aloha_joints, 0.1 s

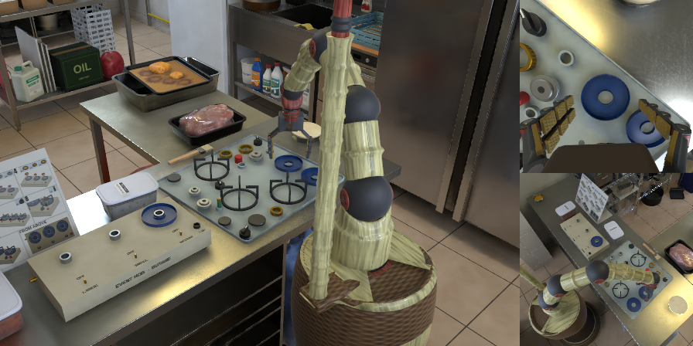R joints 19 31 26 78 0 45 18, 649 -216 926, 0 0 -100, -60 -80 0, 123. Torso joints 254. Camera -733 832 1960, 70 -46 -54, -55 -84 1
[0.337, 0.537, 0.451, 1.356, 0.001, 0.788, 0.308, 0.93, 0.254]

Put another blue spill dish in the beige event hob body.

[0.332, 0.563, 0.456, 1.341, 0.000, 0.773, 0.312, 0.93, 0.254]
